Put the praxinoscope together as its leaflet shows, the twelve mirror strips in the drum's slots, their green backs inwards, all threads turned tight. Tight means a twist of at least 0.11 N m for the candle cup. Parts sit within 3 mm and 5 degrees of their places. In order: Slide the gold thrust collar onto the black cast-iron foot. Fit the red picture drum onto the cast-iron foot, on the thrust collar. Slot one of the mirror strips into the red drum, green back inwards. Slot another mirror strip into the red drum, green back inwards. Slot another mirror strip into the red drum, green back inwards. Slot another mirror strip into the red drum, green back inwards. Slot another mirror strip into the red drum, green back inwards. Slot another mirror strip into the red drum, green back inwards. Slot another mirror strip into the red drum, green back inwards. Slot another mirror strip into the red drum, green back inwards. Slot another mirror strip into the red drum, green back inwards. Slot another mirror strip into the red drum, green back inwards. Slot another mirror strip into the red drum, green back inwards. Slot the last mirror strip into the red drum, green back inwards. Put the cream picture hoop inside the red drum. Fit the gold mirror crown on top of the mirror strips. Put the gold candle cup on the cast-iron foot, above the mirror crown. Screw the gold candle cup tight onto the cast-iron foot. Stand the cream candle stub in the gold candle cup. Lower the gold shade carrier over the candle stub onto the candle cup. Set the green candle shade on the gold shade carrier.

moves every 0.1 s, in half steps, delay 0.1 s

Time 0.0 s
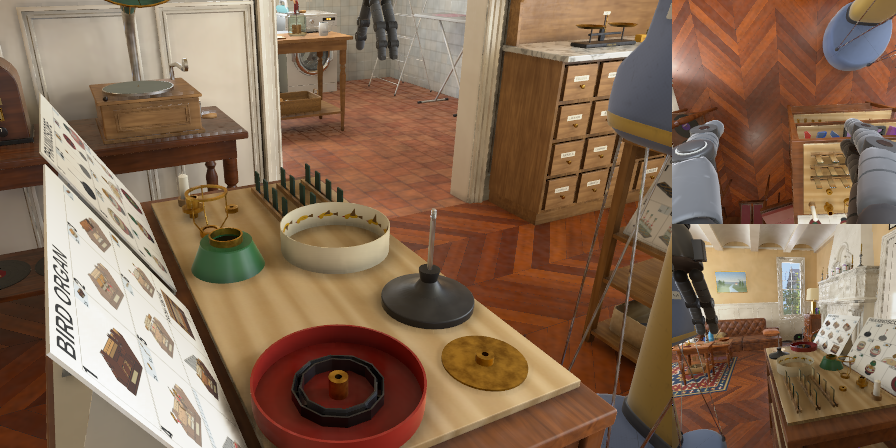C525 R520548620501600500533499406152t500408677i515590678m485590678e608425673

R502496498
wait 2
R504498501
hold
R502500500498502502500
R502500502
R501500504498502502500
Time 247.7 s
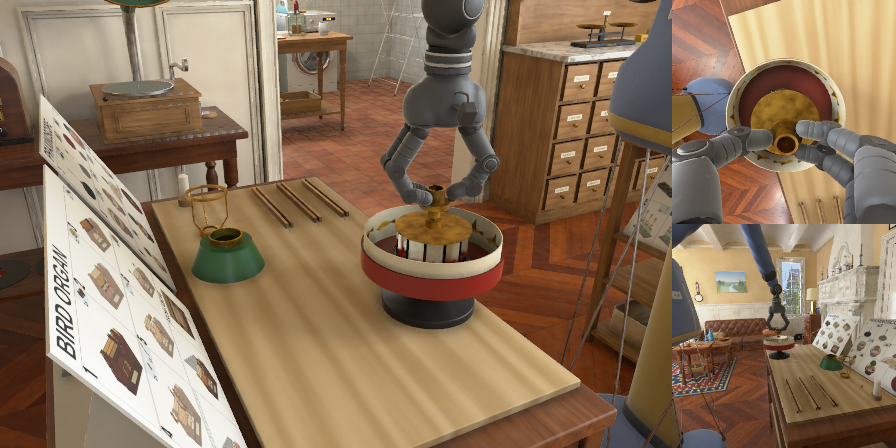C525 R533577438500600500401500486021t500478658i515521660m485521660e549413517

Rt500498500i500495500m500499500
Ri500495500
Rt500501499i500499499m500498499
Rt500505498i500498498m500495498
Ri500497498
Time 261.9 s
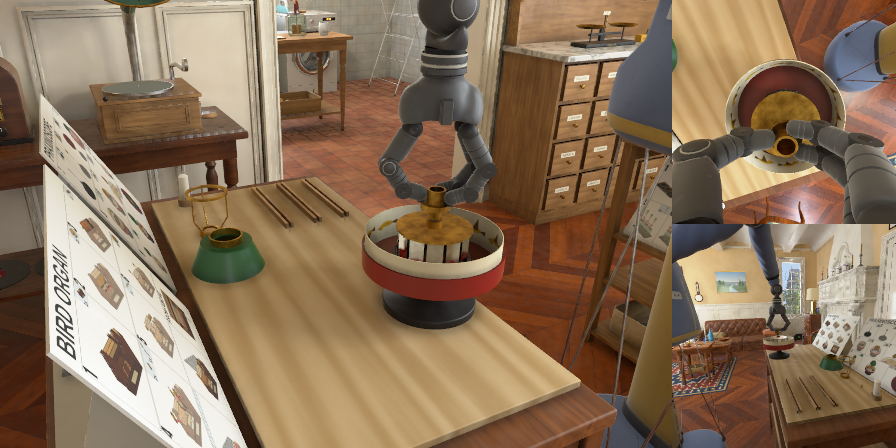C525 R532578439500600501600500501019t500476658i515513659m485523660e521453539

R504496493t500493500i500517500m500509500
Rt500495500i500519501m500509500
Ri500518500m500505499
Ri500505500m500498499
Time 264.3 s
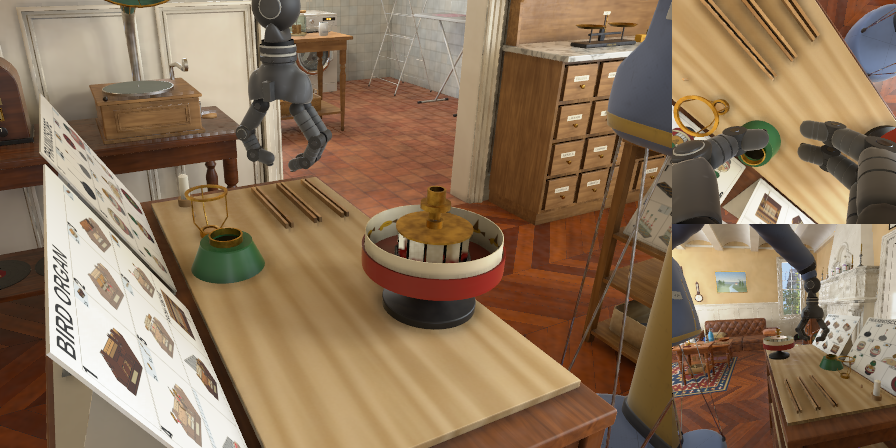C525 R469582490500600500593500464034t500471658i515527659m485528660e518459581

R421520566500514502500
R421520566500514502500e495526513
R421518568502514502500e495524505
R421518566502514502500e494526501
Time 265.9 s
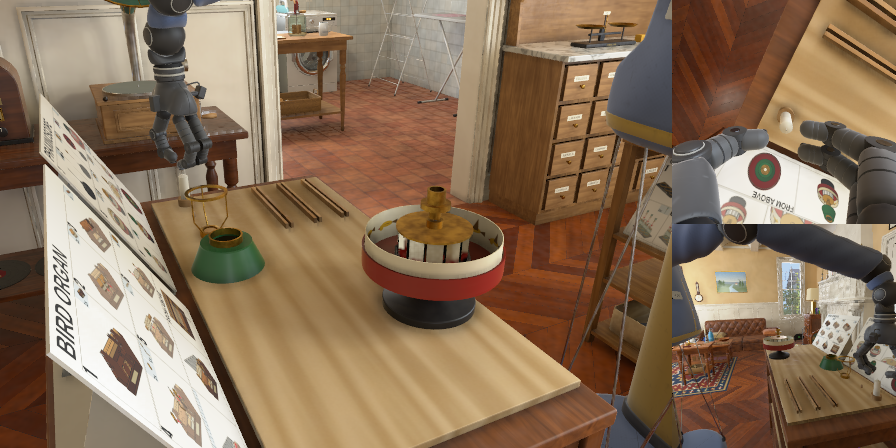C525 R413597537500600500577500436034t500471658i515527659m485528660e513480576

hold
hold
hold
R504508499
R504522499e494540488
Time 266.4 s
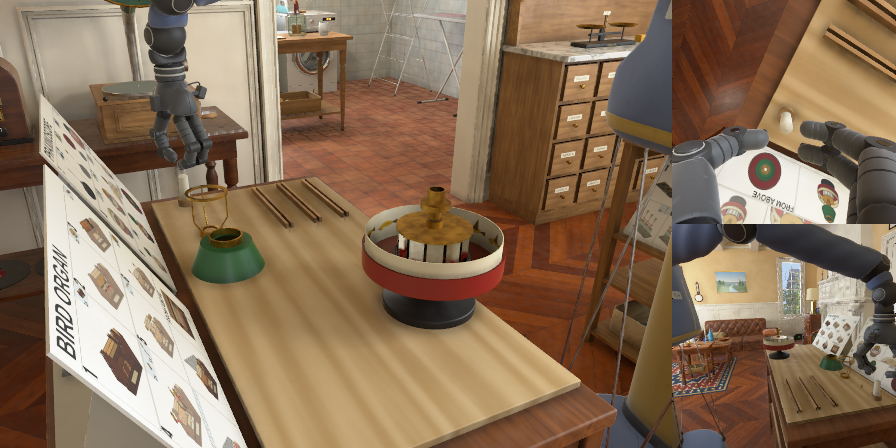C525 R413598537500600500577501436034t500471658i515527659m485528660e513480576

R504532501
R503534503
R506532499
R504524499
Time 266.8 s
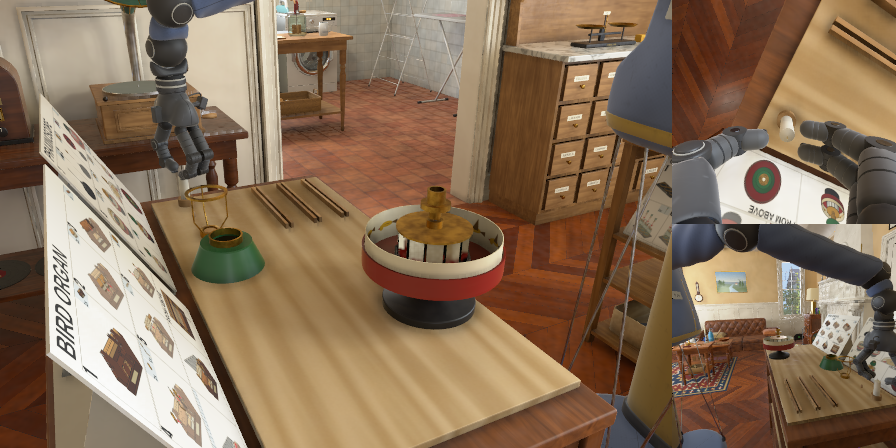C525 R413606537500600501577500436034t500471658i515527659m485528660e513487576

R504512499
hold
hold
R504496501
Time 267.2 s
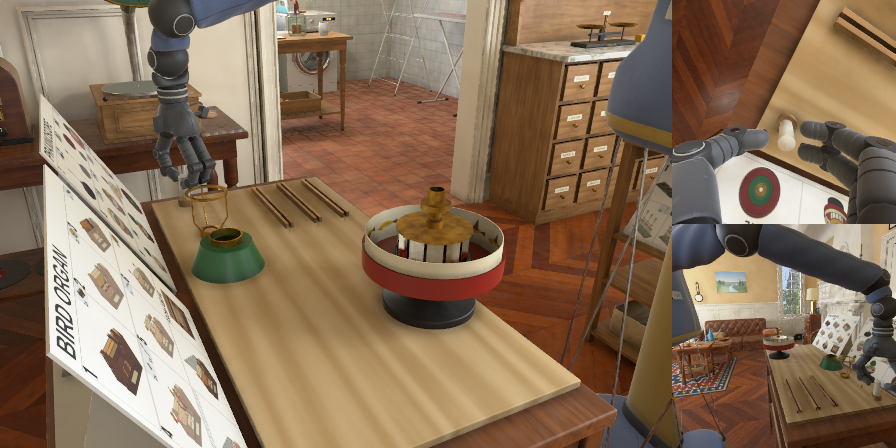C525 R413608537500600500577501436034t500471658i515527659m485528660e513488576

hold
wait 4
Rt500504500i500496500m500495500
hold
Rt500504500i500496500m500495500
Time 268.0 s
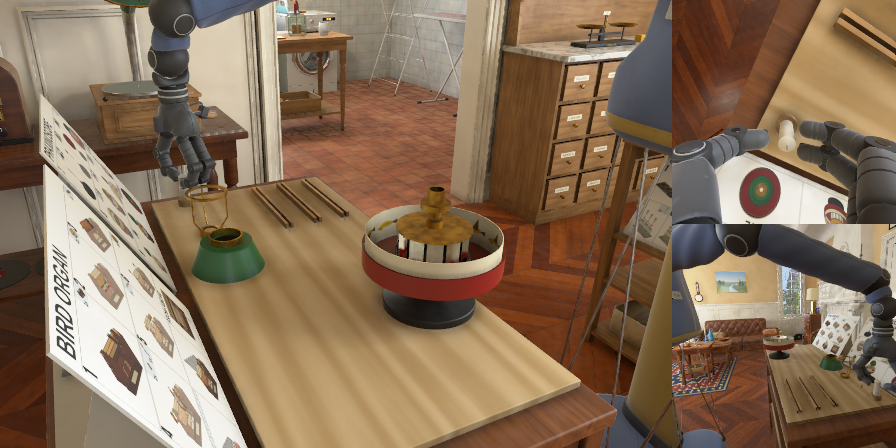C525 R413608537500600500577501436028t500474658i515524659m485524660e513488576

Rt500503500i500496500m500495500
Rt500503500i500496500m500495500
Rt500503500i500496500m500495500
Rt500503500i500496500m500495500
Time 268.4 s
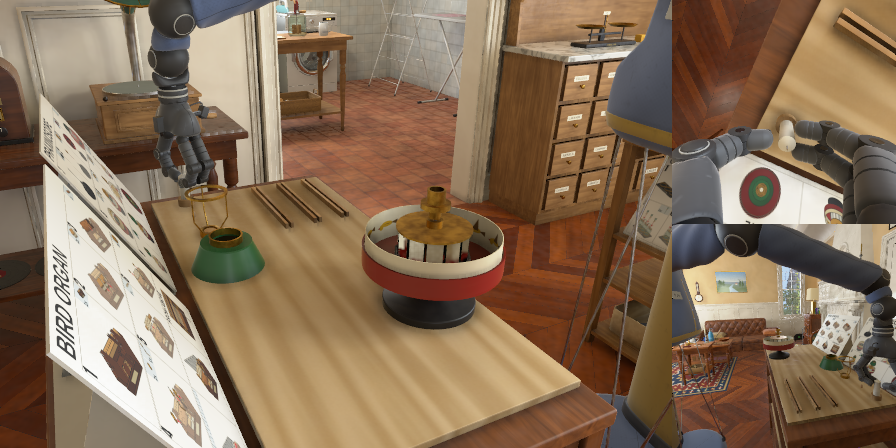C525 R413608537500600500577501436020t500477659i515520659m485519660e513488576

Rt500504500i500496501m500495500
Rt500504500i500496501m500495500
Rt500504500i500495500m500495500
Rt500504500i500495500m500495500
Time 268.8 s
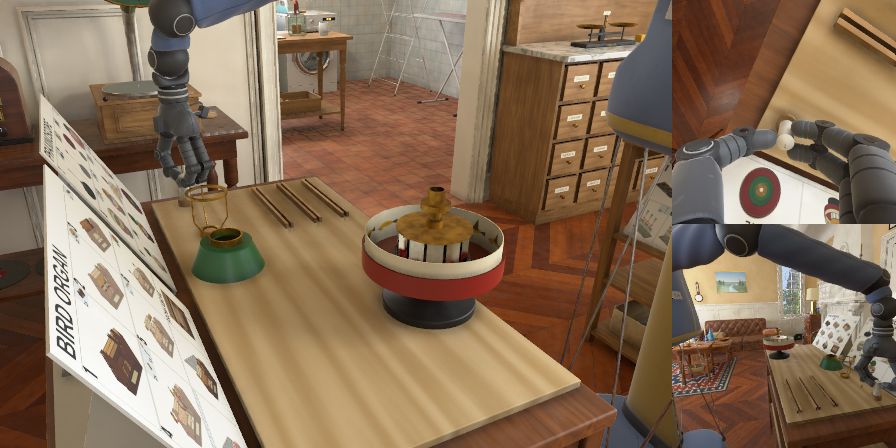C525 R413608537500600500577501436010t500481659i515515660m485513660e513488576

Rt500499500i500495500m500501500
R504496499t500501498i500499499m500499499
Rt500505496i500497497m500496497
Rt500507496i500497497m500495497
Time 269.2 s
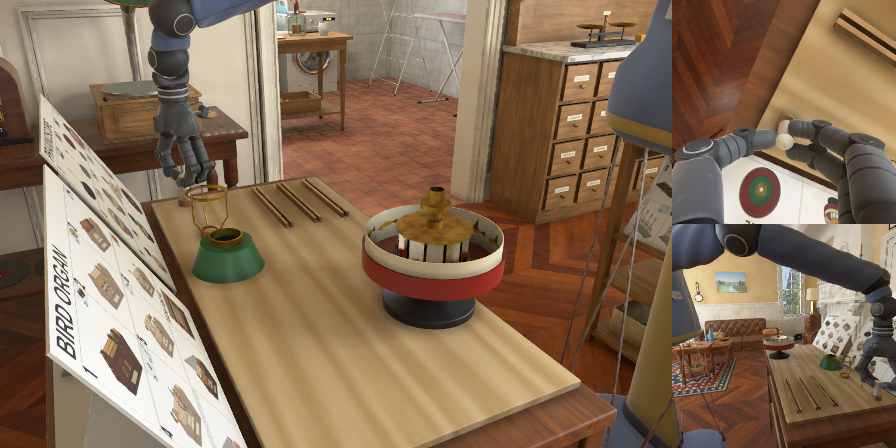C525 R413608537500600500577501436009t500481658i515514660m485512660e513488576

Ri500496498
R504486501t500506498i500495498m500495498
R504472501
R512454492
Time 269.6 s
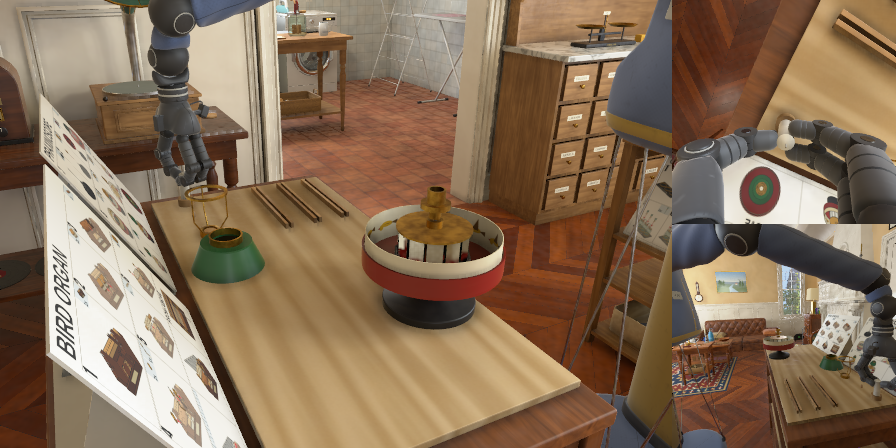C525 R413606537500600500577501436008t500483658i515514660m485512660e513486577

R527438481
R547436464
R570450446i500494497m500494498
R581462432t500506497i500493496m500494497e508470518
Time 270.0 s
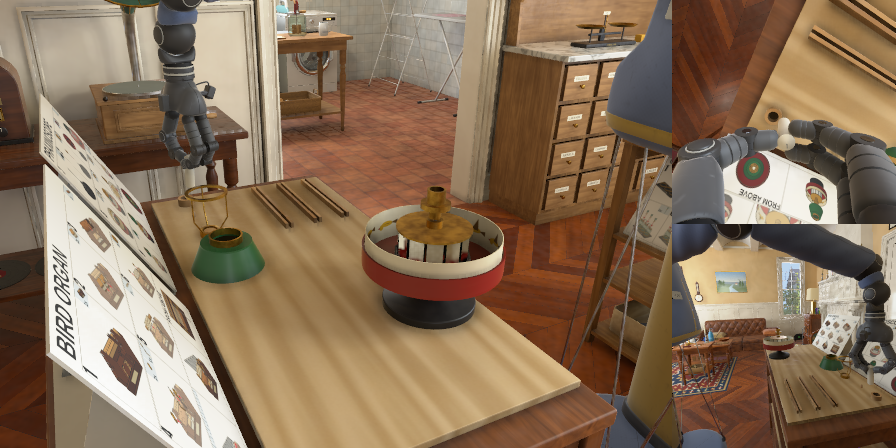C525 R422595530499600501577501436007t500483658i515514660m485512660e515477584

R583466431t500507496i500492496m500493496e508472512
R586466429m500493496
R586464429t500507497
R586464429
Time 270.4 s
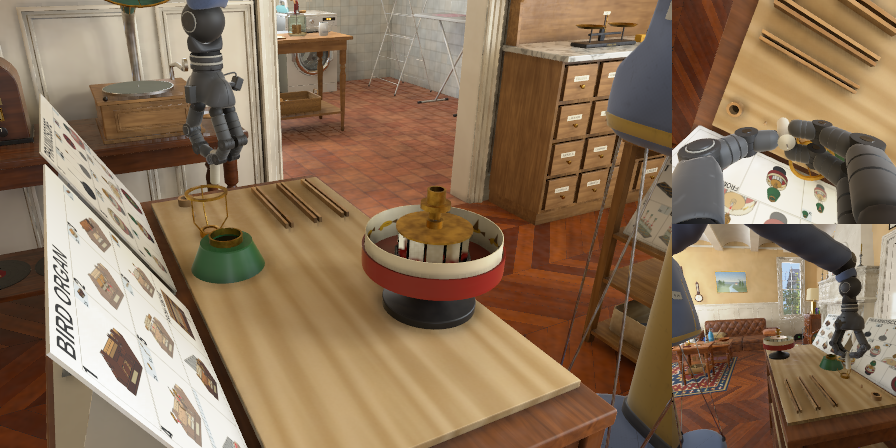C525 R440588515498600501577502436007t500483657i515514660m485512660e517470588

R586466429
R586466429498500498500e502482490
R586466429e505462479
R586464429e505456468
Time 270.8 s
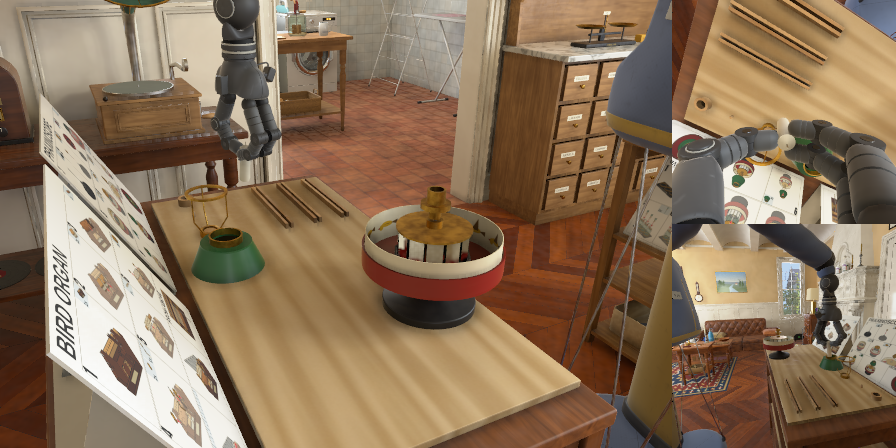C525 R460580498498600500577502436007t500483657i515514660m485512660e518464587

R586464427e503466468
R586466427e501480469
R586466429e501480467
R583464431e508458457
